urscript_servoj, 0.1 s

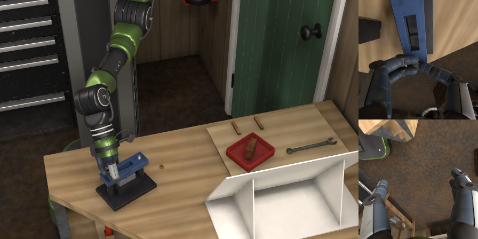R joints -2 55 20 1 -115 2, 662 -198 184, 0 0 -100, 100 0 0, 126, tips 0 -75 146, 12 74 147, -12 74 147. L joints -11 16 73 -29 -61 -130, 616 168 99, -2 0 -100, 86 52 -2, 1, tips 0 10 129, 12 -8 130, -12 -8 130. Torso joints 828. Base. Camera 1667 448 1285, -74 -6 -67, -8 100 0
servoj([-0.0348, 0.9558, 0.3530, 0.0249, -2.0065, 0.0371]) # right
rq_move(0) # right
set_thumb([0.000, -0.075, 0.146]) # right
set_index([0.012, 0.074, 0.147]) # right
set_middle([-0.012, 0.074, 0.147]) # right
servoj([-0.1847, 0.2829, 1.2664, -0.5055, -1.0602, -2.2763]) # left
rq_move(253) # left
set_thumb([0.000, 0.010, 0.129]) # left
set_index([0.012, -0.008, 0.130]) # left
set_middle([-0.012, -0.008, 0.130]) # left
set_torso([0.828])
set_base([0.000, 0.000, 0.0000])

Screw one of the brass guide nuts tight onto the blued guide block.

servoj([-0.0346, 0.9497, 0.3656, 0.0247, -2.0125, 0.0371]) # right
servoj([-0.1542, 0.2347, 1.3343, -0.3379, -0.9316, -2.6014]) # left
set_thumb([0.000, 0.011, 0.129]) # left
set_index([0.012, -0.009, 0.130]) # left
set_middle([-0.012, -0.009, 0.130]) # left
set_base([0.000, 0.000, -0.0001])
